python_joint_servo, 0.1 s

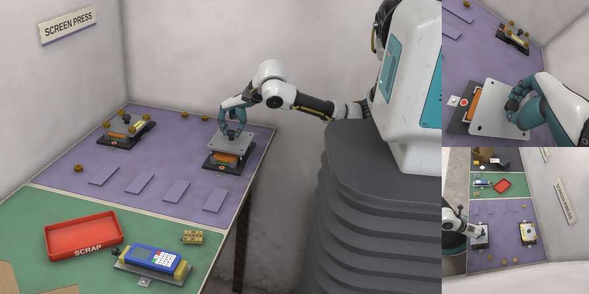R joints -11 26 125 3 -81 39, 377 -352 87, 1 0 -100, 90 -43 1, 19, tips 15 29 124, 24 63 125, 6 63 124, -10 43 56, -22 42 51. Torso joints 406. Base. Camera 300 776 687, 8 -86 -50, -99 -12 4
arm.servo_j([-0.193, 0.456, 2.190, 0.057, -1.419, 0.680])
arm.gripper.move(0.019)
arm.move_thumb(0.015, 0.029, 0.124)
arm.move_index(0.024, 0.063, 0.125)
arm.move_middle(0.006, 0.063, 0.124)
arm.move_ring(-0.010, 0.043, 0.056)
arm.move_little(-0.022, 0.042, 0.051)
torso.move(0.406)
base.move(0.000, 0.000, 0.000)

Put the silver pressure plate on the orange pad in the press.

arm.servo_j([-0.191, 0.448, 2.185, 0.052, -1.418, 0.675])
arm.gripper.move(0.005)
arm.move_thumb(0.018, 0.056, 0.113)
arm.move_index(0.022, 0.048, 0.120)
arm.move_middle(0.006, 0.051, 0.119)
arm.move_ring(-0.010, 0.042, 0.056)
